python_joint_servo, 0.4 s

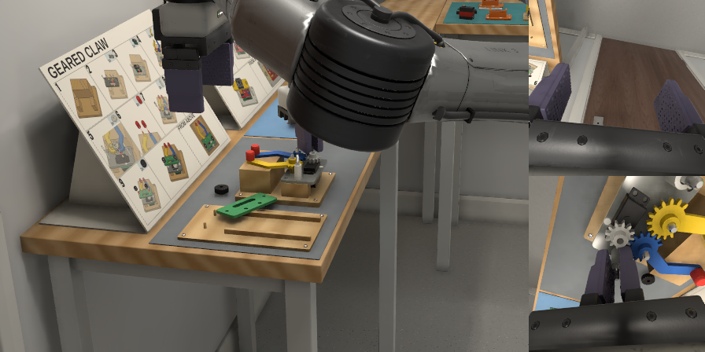R joints 98 41 -113 109 -90 71 -63, 492 -186 71, 0 0 -100, 77 64 0, 11. L joints 109 53 -88 102 105 -104 51, 499 292 315, 0 0 -100, 0 100 0, 94. Torso joints 316. Camera 148 1203 605, 27 -88 -38, -96 -28 -4
right.servo_j([1.702, 0.708, -1.973, 1.895, -1.578, 1.241, -1.097])
right.gripper.move(0.011)
left.servo_j([1.895, 0.929, -1.541, 1.777, 1.826, -1.811, 0.883])
left.gripper.move(0.094)
torso.move(0.316)

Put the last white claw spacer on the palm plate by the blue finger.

right.servo_j([1.698, 0.707, -1.975, 1.893, -1.582, 1.238, -1.097])
right.gripper.move(0.026)
